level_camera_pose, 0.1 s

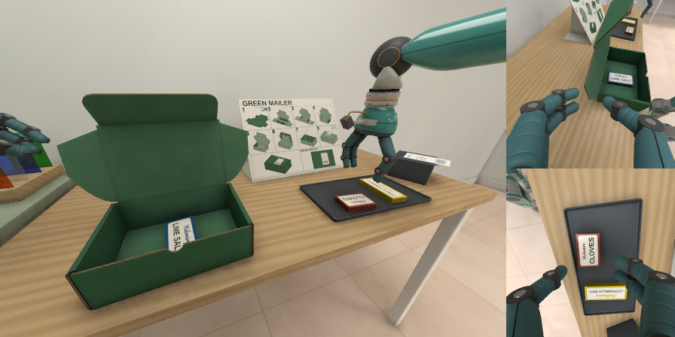R 277 171 390, 2 100 -1, -21 1 98, 68, tips 0 -43 146, 12 42 147, -12 42 146. L -368 76 264, 62 65 43, 56 2 -83, 34, tips 0 26 145, 12 -25 147, -12 -25 147. Base. Head -19 24. Camera 1062, 0 40 92, 100 0 0
R569543347502600499479501598068t500500500i500500500m500500500 L408519316562565543556502417034t500500500i500500500m500500500 B500500500 E500500

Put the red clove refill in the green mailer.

R569548347502600499480501598062t500504500i500497500m500496500 Li500499500
